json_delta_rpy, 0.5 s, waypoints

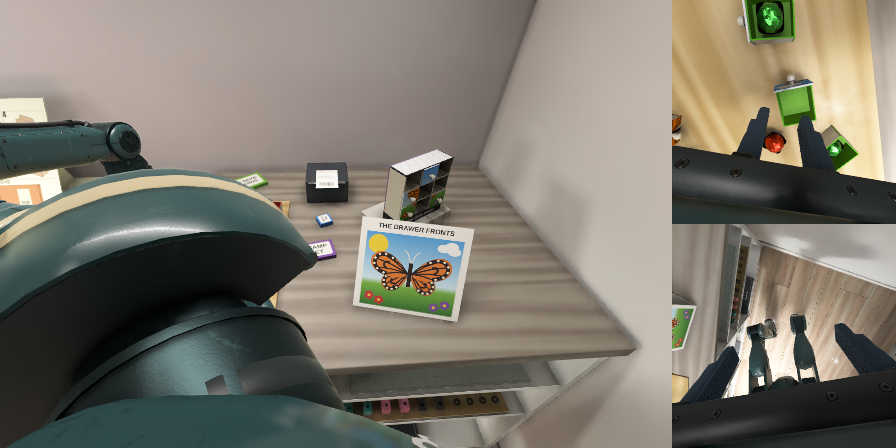R 403 -106 351, 0 0 -100, 0 -100 0, 110. L 28 633 89, 5 -10 -99, -89 -46 0, 34. Base. Head 57 40. Camera 76 71 504, 42 64 -65, 84 -55 0

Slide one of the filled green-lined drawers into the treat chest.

{"right": {"position": {"x": 0.1, "y": 0.1, "z": -0.1}}, "left": {"position": {"x": -74.9, "y": 35.8, "z": -12.3}, "rotation": {"roll": 0.3, "pitch": -0.2, "yaw": -22.3}}, "base": {"forward": -0.2, "left": 0.1, "turn_left": 0.0}, "head": {"pan": -0.1, "tilt": 0.0}}
